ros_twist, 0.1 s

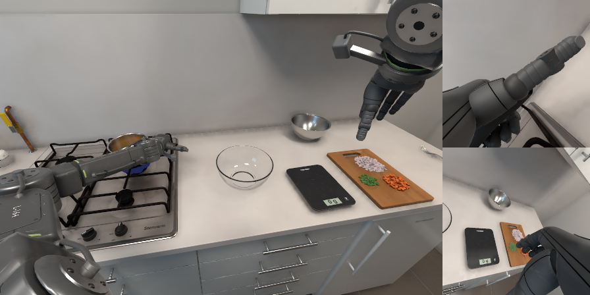R 537 25 399, 0 0 -100, 100 0 0, 81, tips 13 -10 103, 18 89 104, 3 90 105, -11 90 102, -24 88 86. L 547 624 90, 35 33 -88, -77 -43 -47, 0, tips 104 -16 34, 16 -25 79, 5 -22 74, -7 -20 69, -14 -23 72. Camera 126 54 569, 67 47 -57, 57 -82 0

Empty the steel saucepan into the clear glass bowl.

right_twist: {linear: {x: 0.000, y: 0.000, z: 0.000}, angular: {x: 0.00, y: 0.00, z: 0.00}}
right_gripper: {position: 0.081}
right_thumb: {thumb_x: 0.000, thumb_y: 0.000, thumb_z: 0.000}
right_index: {index_x: 0.000, index_y: 0.000, index_z: 0.000}
right_middle: {middle_x: 0.000, middle_y: 0.000, middle_z: 0.000}
right_ring: {ring_x: 0.000, ring_y: 0.000, ring_z: 0.000}
right_little: {little_x: 0.000, little_y: 0.000, little_z: 0.000}
left_twist: {linear: {x: 0.000, y: 0.000, z: 0.000}, angular: {x: 0.00, y: 0.00, z: 0.00}}
left_gripper: {position: 0.000}
left_thumb: {thumb_x: 0.000, thumb_y: 0.000, thumb_z: 0.000}
left_index: {index_x: -0.003, index_y: -0.003, index_z: -0.013}
left_middle: {middle_x: 0.000, middle_y: -0.003, middle_z: -0.012}
left_ring: {ring_x: 0.002, ring_y: -0.004, ring_z: -0.016}
left_little: {little_x: 0.000, little_y: 0.000, little_z: 0.000}
